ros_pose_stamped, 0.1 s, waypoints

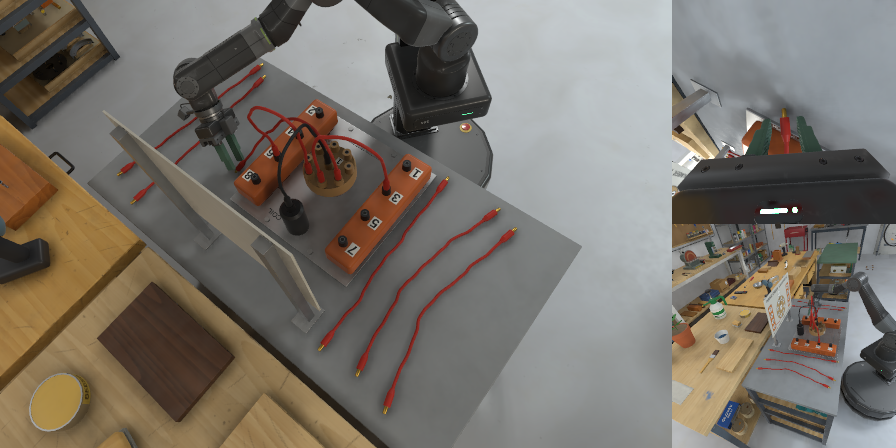R 288 -612 35, 53 15 -84, -79 44 -42, 36. Base. Camera 970 -370 981, -43 -2 -90, 17 98 -10
pose: {position: {x: 0.2881, y: -0.6117, z: 0.0353}, orientation: {x: -0.524, y: 0.802, z: -0.086, w: 0.273}}
gripper: {position: 0.0358}
base: {forward: 0.0000, left: 0.0000, turn_left: 0.000}

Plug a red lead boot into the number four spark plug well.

pose: {position: {x: 0.2948, y: -0.6020, z: 0.0312}, orientation: {x: -0.523, y: 0.803, z: -0.085, w: 0.273}}
base: {forward: -0.0001, left: 0.0000, turn_left: 0.001}
